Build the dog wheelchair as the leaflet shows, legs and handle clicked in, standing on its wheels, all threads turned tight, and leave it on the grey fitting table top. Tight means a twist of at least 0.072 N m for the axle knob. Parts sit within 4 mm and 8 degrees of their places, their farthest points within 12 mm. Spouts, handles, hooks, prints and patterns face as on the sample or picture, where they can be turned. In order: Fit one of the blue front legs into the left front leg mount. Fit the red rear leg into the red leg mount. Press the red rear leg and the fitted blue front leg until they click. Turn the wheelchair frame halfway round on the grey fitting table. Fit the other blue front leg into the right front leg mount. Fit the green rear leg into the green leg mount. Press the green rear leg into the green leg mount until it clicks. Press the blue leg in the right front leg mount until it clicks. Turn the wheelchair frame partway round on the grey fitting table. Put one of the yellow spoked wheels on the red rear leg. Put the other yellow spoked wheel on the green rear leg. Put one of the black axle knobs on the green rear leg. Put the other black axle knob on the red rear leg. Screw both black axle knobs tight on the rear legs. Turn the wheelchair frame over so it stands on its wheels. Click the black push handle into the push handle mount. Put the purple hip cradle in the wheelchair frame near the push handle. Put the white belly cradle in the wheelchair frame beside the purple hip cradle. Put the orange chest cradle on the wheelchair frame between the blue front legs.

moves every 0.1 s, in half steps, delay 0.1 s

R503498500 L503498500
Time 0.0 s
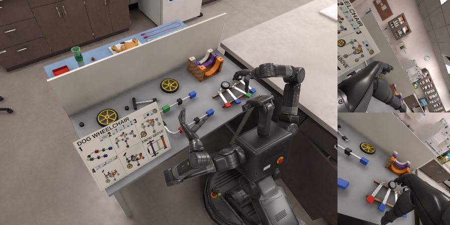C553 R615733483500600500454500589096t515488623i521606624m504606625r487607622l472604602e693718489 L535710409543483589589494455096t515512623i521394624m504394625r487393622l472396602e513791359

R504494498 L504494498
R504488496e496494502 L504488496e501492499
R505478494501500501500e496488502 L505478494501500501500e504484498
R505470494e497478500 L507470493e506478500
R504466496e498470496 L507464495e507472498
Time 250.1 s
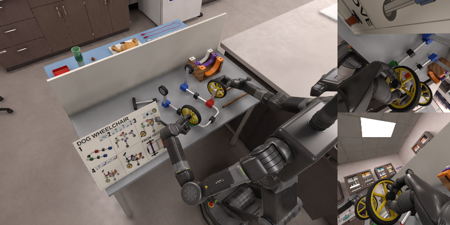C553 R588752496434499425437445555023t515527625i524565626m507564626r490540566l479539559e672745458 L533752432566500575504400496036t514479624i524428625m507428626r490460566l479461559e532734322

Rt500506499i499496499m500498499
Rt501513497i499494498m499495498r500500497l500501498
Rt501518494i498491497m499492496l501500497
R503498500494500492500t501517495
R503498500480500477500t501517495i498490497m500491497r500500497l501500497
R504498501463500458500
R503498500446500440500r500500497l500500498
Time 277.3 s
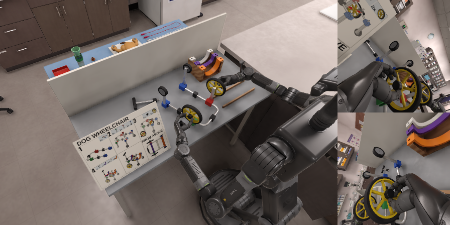C553 R587753497435502424432544559013t516534623i524567626m506557623r490543556l478542551e693740465 L533752433565500576576490436037t515479624i524427626m506428626r490460566l479461559e563758315

hold
R501496499494500495500
R501496499490500488500
R501496499487500485500
R501498499487500485500
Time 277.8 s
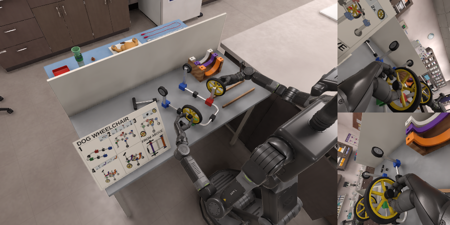C553 R587752497435502424434549557013t516533623i523567626m506556623r490543556l478542551e693739466 L533752433564500576576490436037t515479624i524427626m506428626r490460566l479461559e563758315

R501498499491500489500
Rt506511497i498487496
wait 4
R500496497
R500494494
hold
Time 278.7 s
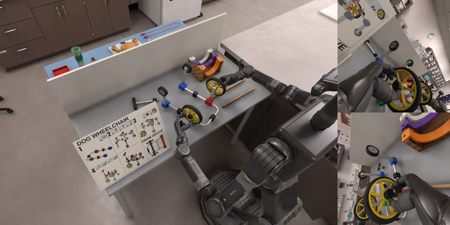C553 R587752497435501424438557554012t515534624i523566626m506556623r490543556l478542551e693737467 L533752433565500576576490436037t515479624i524427626m506428626r490460566l479461559e563758315

R501498499
hold
hold
R500496497497500497500
R500496497494500492500
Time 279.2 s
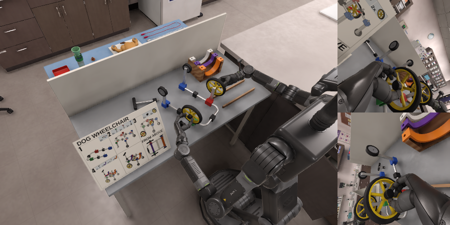C553 R587752497435501424438557554012t515534624i523566626m506556623r490543556l478542551e693737467 L533752433564500576576490436037t515479624i524427626m506428626r490460566l479461559e563758315

R501496499491500489500
R501496499491500489500
R501498499494500492500
hold
R501498499499500499500
